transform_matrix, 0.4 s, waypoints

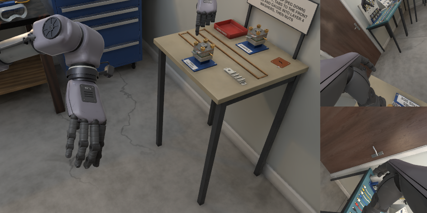R 339 -368 292, -13 -48 -87, 90 -42 10, 96, tips 15 -12 123, 26 105 124, 5 106 125, -16 106 122, -40 102 103. L 257 422 214, 0 0 -100, -42 91 0, 46, tips 15 -4 125, 24 -88 126, 5 -43 75, -11 -40 66, -27 -38 60. Base. Camera 700 -662 797, -37 65 -66, 86 52 3
right matrix: 0.406 0.905 -0.129 0.339 0.772 -0.415 -0.481 -0.368 -0.489 0.096 -0.867 0.292; gripper: 0.096; thumb: 0.015 -0.012 0.123; index: 0.026 0.105 0.124; middle: 0.005 0.106 0.125; ring: -0.016 0.106 0.122; little: -0.040 0.102 0.103
left matrix: -0.907 -0.421 0.001 0.257 -0.421 0.907 -0.001 0.422 -0.001 -0.002 -1.000 0.214; gripper: 0.046; thumb: 0.015 -0.004 0.125; index: 0.024 -0.088 0.126; middle: 0.005 -0.043 0.075; ring: -0.011 -0.040 0.066; little: -0.027 -0.038 0.060
base: 0.000 0.000 0.000

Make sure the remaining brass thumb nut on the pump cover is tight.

done
